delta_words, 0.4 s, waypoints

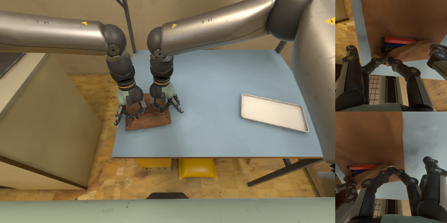R -26 532 386, -3 100 -7, 99 4 13, 0, tips 0 -4 145, 23 78 145, 0 6 148, -23 84 143. L -125 521 341, 9 98 -19, 99 -6 15, 0, tips 0 0 143, 23 -84 143, 0 -16 145, -23 -85 143. Base. Camera 574, 0 82 57, 100 0 0

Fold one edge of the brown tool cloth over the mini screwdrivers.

R left 1 up 4 away 15 tipaway 1t500502498i500521488m500494496r500515489 L right 3 up 11 near 24 tipaway 0t500478485i500495496m500535480r500496497 B500500500
